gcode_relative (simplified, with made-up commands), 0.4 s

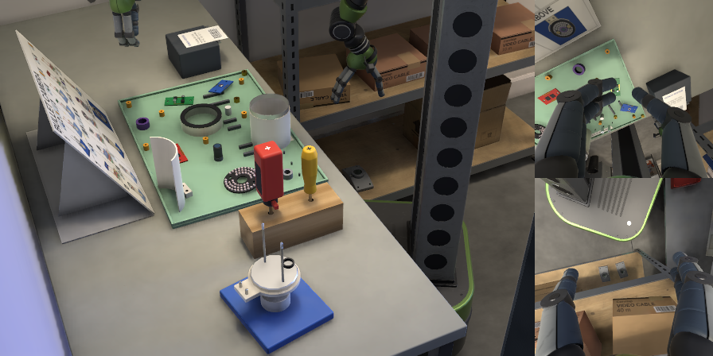R 115 -246 655, 6 15 -99, 91 40 12, 126, tips 0 -75 146, 12 74 147, -12 74 147. L 639 142 1053, 0 -16 -99, 0 -99 16, 21, tips 0 20 145, 12 -18 146, -12 -18 146. Base. Camera 106 1667 1902, 12 -77 -63, -99 -12 -4

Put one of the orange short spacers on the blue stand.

T2 G91 G1 X-33.9 Y27.5 Z-65.4 A6.6 B0.7 C10.6 S21.6
